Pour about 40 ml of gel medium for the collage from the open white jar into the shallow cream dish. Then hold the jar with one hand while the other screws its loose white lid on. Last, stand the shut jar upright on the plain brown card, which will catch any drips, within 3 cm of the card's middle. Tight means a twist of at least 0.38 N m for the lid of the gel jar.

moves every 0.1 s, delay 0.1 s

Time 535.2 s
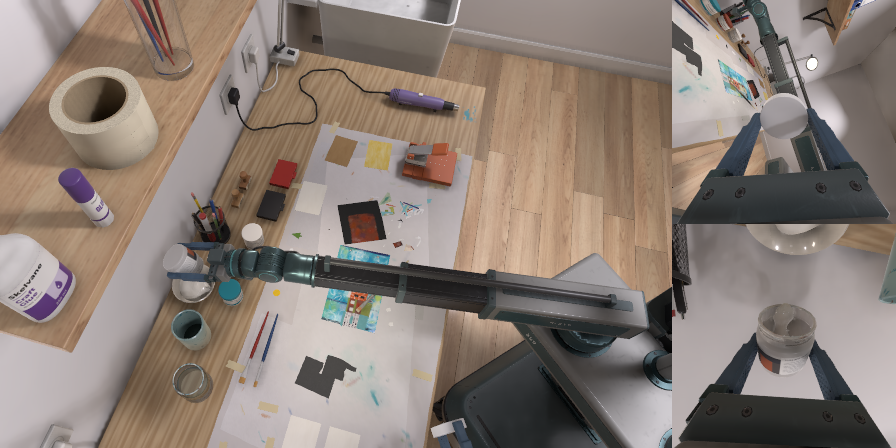C561 R401767374402514513486500401066e488758362 L554758282473500596525403507065e596758230

R521539494497500481500
R508509498499500495500
R486463504502500516500
R496488502501500505500
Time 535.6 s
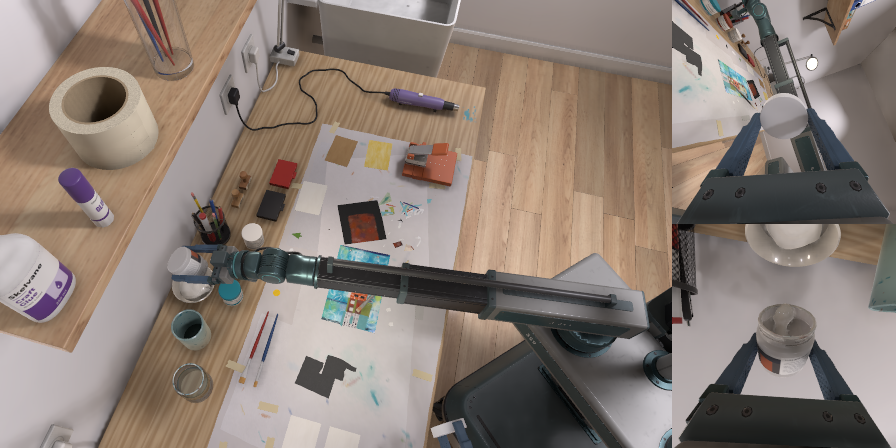C561 R402769374402517513487499401066e488758362 L554758282473500596525403507065e596758230

R517532496498500484500
R507507498500500496500
R486463504502500516500
R495488501500500505500
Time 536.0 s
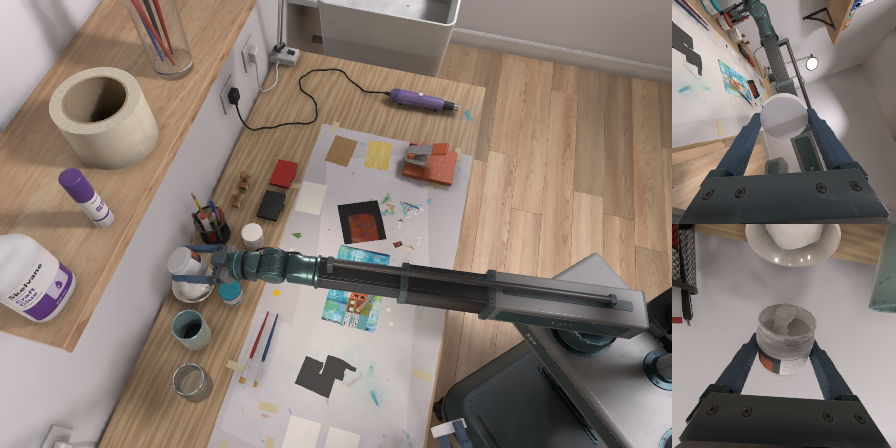C561 R402769374402517513487500401066e489758362 L554758282473500596525403507065e596758230

R517532496498500484500
R507507498500500496500
R486462504502500517500
R495488502500500505500
